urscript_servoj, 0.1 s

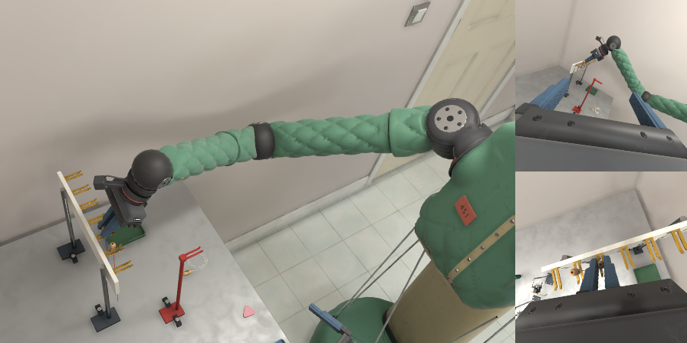R joints 53 35 -31 92 -139 91 23, 969 -332 324, 55 4 -84, 7 -100 0, 11. L joints 32 35 -19 127 -100 52 -2, 699 86 449, 41 -91 -11, -88 -42 22, 110. Torso joints 761. Camera 1073 349 1419, -37 -52 -77, -90 40 16
servoj([0.9250, 0.6056, -0.5337, 1.5982, -2.4254, 1.5887, 0.3935]) # right
rq_move(229) # right
servoj([0.5540, 0.6042, -0.3289, 2.2120, -1.7417, 0.9013, -0.0287]) # left
rq_move(0) # left
set_torso([0.761])

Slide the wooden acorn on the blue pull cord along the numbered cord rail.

servoj([0.9167, 0.6206, -0.5268, 1.6338, -2.4152, 1.6066, 0.4068]) # right
rq_move(254) # right
